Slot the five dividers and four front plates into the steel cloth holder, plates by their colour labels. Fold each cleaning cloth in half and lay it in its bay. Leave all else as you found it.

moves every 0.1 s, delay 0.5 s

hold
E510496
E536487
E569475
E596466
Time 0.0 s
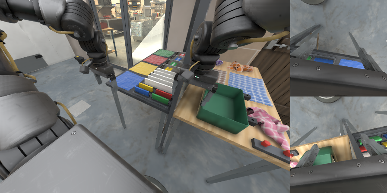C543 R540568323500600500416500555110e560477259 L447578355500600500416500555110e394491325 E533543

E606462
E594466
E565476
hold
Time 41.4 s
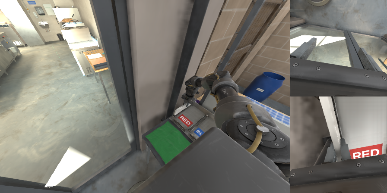C543 R596675407509599505557500418011e591570353 L364577240500600500414500448110e368492179 E468543

R499503500
R499505500
R499505500
R499505500
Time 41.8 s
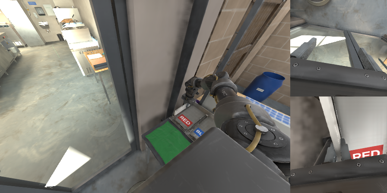C543 R596676408509599506557500418011e591570353 L364577240500600500414500448110e368492179 E468543

R500504500
R500505500
R500505500
R500504500
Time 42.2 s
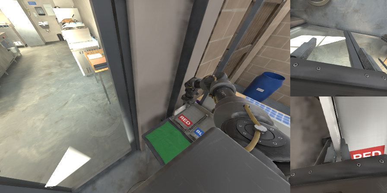C543 R596678408509599506557500418011e589572353 L364577240500600500414500448110e368492179 E468543

R500504499
hold
hold
hold
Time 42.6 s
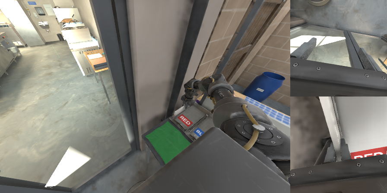C543 R596680408509599506557500418011e588574353 L364577240500600500414500448110e368492179 E468543

hold
R500503500
R500504500
R500505500
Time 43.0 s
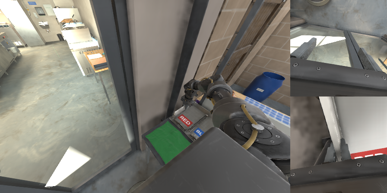C543 R596681408509599506557500418011e588575353 L364578240500600500414500448110e368492179 E468543

R500506500
R500507500
R500508500
R500509500
R500510500
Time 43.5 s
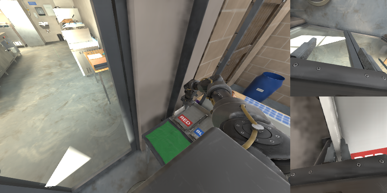C543 R596681409508599506557500418011e587575354 L364578240500600500414500448110e368492180 E468543

hold
hold
R500508500
R500506500500500500500
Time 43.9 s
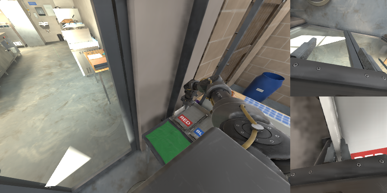C542 R596681409508599506557500418011e587576354 L364578240500600500414500448110e369492180 E468543

R500503500
R500501500
R500498500
R500496500
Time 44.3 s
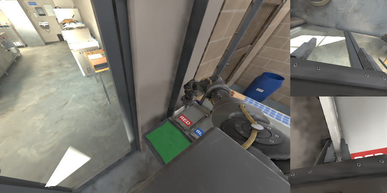C542 R596681409509599506557500417011e587575354 L364578240500600500414500448110e368492180 E468543

hold
hold
hold
hold
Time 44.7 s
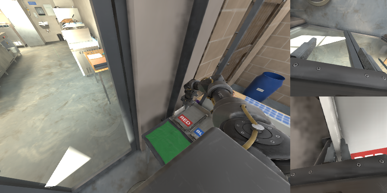C543 R596681408509599506557500418011e588574353 L364577240500600500414500448110e368492179 E468543

hold
hold
hold
hold
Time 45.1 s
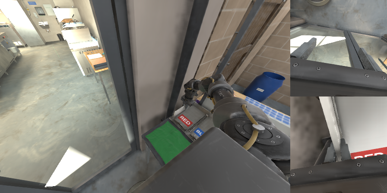C543 R596680408509599506557500418011e588574353 L364577240500600500414500448110e368492179 E468543

hold
R500501500
R501503500
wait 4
R499501500500500500522
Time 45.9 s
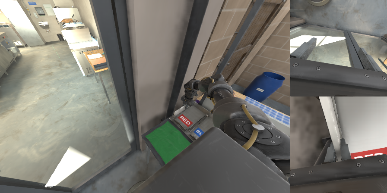C543 R596681408509599506556500417011e588575353 L364577240500600500414500448110e368492179 E468543

hold
hold
hold
hold
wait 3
